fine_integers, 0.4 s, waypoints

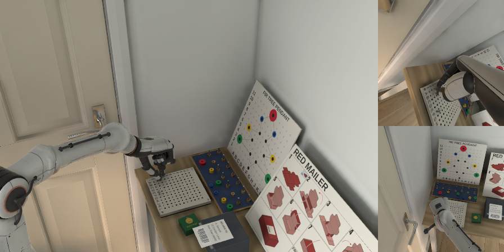R 630 17 48, 9 -24 -97, 100 5 9, 0, tips 21 54 177, 23 76 179, 9 64 91, -15 60 82, -31 59 74. Base. Camera -246 -789 1169, 63 48 -61, 60 -80 -2
62954,1661,4817,20143,20862,-1599,0,2124,5442,17665,2315,7600,17853,910,6370,9113,-1454,5973,8161,-3092,5858,7423,0,0,0

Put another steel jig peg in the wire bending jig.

62970,1649,4294,20144,20856,-1591,0,2216,6160,17467,2419,6892,17630,910,6372,9102,-1480,6009,8121,-2990,5780,7501,-6,1,0
